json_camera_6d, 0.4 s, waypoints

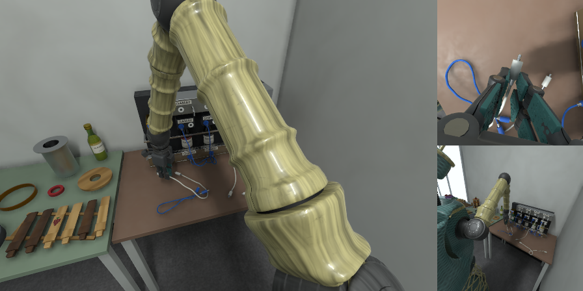R -244 129 905, -7 75 66, 29 -61 73, 14. Base. Head -42 37. Camera 761, 0 -80 -60
{"arm": {"position": [-0.244, 0.129, 0.905], "rotation": [-0.953, -0.242, 0.181, 0.295, -0.614, 0.732], "gripper": 0.014}, "base": [0.000, 0.000, 0.000], "head": [-0.734, 0.646]}

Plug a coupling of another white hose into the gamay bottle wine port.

{"arm": {"position": [-0.175, 0.035, 0.840], "rotation": [-0.758, -0.459, 0.464, 0.647, -0.617, 0.447], "gripper": 0.000}, "base": [0.000, 0.000, 0.000], "head": [-0.732, 0.646]}
